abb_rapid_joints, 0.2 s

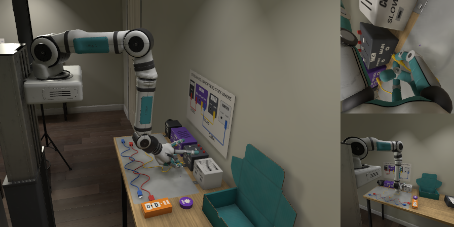R joints 24 76 108 -29 -52 -146, 583 -124 43, 75 9 -66, -60 52 -61, 88, tips 0 -124 124, 8 -6 144, -12 -17 93, -9 7 145, -112 -36 130. Torso joints 947. Base. Camera 178 -1149 745, 30 88 -37, 95 -30 5
MoveAbsJ [23.8,75.5,108.1,-29.3,-52.2,-146.4], vmax, fine, tool0;
g_MoveTo 87.9;
Set_thumb [0.0,-124.0,123.6];
Set_index [8.1,-6.2,144.3];
Set_middle [-12.1,-16.8,93.4];
Set_ring [-8.7,7.1,144.9];
Set_little [-112.0,-36.4,129.6];
Set_torso [947.3];
Set_base [0.0,0.0,0.0];

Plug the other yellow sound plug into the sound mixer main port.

MoveAbsJ [20.8,75.0,108.4,-22.8,-51.0,-145.6], vmax, fine, tool0;
g_MoveTo 72.8;
Set_thumb [0.0,-125.2,123.3];
Set_index [-4.6,2.1,135.3];
Set_middle [-12.0,-16.7,93.4];
Set_ring [3.2,-3.9,135.0];
Set_little [-111.8,-36.5,129.8];
Set_base [0.1,0.0,0.0];
